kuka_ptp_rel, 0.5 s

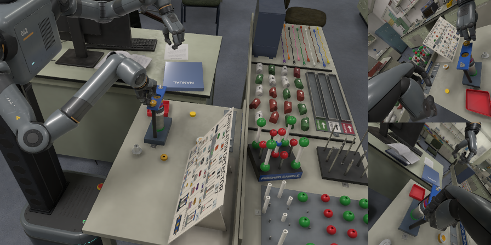R joints 33 28 -32 113 64 -85 -25, 501 -6 227, 0 0 -100, 12 99 0, 0, tips 17 46 120, 24 53 125, 6 47 123, -14 43 56. L joints 17 59 -1 118 75 -80 -7, 546 293 312, 0 0 -100, -77 64 -1, 11, tips 17 -27 107, 26 -65 109, 6 -44 75, -13 -40 66. Torso joints 752. Base. Camera 815 -922 958, -13 74 -66, 98 18 2

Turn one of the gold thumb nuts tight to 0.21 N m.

R: PTP_REL {A1 8.83, A2 -2.03, A3 -0.09, A4 -11.01, A5 13.01, A6 -6.42, A7 -18.92}
R: GRIP(43.7)
R: SET_thumb({thumb_x -1.0, thumb_y -33.6, thumb_z 3.4})
R: SET_index({index_x 3.2, index_y 28.8, index_z 3.6})
R: SET_middle({middle_x 0.0, middle_y 30.8, middle_z 2.9})
R: SET_ring({ring_x -0.1, ring_y -2.5, ring_z 7.6})
L: PTP_REL {A1 0.02, A2 -0.08, A3 -0.11, A4 0.02, A5 -0.12, A6 0.08, A7 0.05}
L: GRIP(11.6)
SET_base({forward 0.1, left 0.0, turn_left 0.11})
